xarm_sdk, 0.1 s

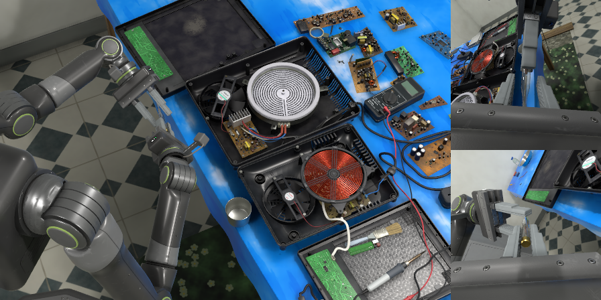R 513 -201 189, 79 54 -30, 14 -63 -76, 14. L 541 -181 182, -38 -80 -46, -60 59 -54, 35. Camera -436 -741 1699, 51 20 -83, 34 -94 -2
right.set_servo_cartesian([513.5, -200.6, 189.1, -111.5, -34.8, -43.2])
right.set_gripper_position(108)
left.set_servo_cartesian([541.1, -180.6, 182.2, -130.4, -45.3, -174.3])
left.set_gripper_position(270)

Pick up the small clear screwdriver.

right.set_servo_cartesian([513.2, -200.4, 189.2, -111.5, -34.8, -43.2])
right.set_gripper_position(0)
left.set_servo_cartesian([542.5, -176.5, 184.0, -130.4, -45.3, -174.3])
